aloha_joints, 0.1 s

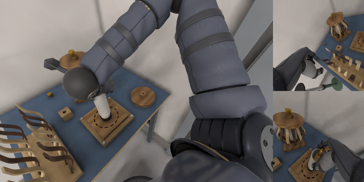R joints 125 25 -119 130 -103 91 -12, 462 -124 212, 32 16 -94, 48 -88 1, 48, tips 15 13 124, 24 74 125, 7 77 125, -10 42 57, -22 42 53. L joints 90 59 -60 119 80 -87 39, 490 211 310, 0 0 -100, -95 32 0, 11, tips 15 -29 124, 15 -65 125, 6 -44 74, -10 -40 66, -22 -39 60. Torso joints 659. Base. Camera 113 -49 570, 53 -42 -73, -62 -79 0
[1.563, 1.032, -1.053, 2.084, 1.395, -1.524, 0.689, 0.11, 0.015, -0.029, 0.124, 0.015, -0.065, 0.125, 0.006, -0.044, 0.074, -0.010, -0.040, 0.066, -0.022, -0.039, 0.060, 2.188, 0.433, -2.075, 2.261, -1.796, 1.583, -0.215, 0.50, 0.015, 0.013, 0.124, 0.024, 0.074, 0.125, 0.007, 0.077, 0.125, -0.010, 0.042, 0.057, -0.022, 0.042, 0.053, 0.659, 0.000, 0.000, 0.000]

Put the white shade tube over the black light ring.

[1.563, 1.033, -1.053, 2.085, 1.396, -1.524, 0.689, 0.11, 0.015, -0.029, 0.124, 0.015, -0.066, 0.125, 0.006, -0.044, 0.074, -0.010, -0.040, 0.066, -0.021, -0.039, 0.060, 2.164, 0.422, -2.089, 2.264, -1.821, 1.579, -0.190, 0.35, 0.016, 0.021, 0.124, 0.023, 0.070, 0.125, 0.007, 0.073, 0.124, -0.011, 0.043, 0.057, -0.021, 0.041, 0.053, 0.659, 0.000, 0.000, 0.000]
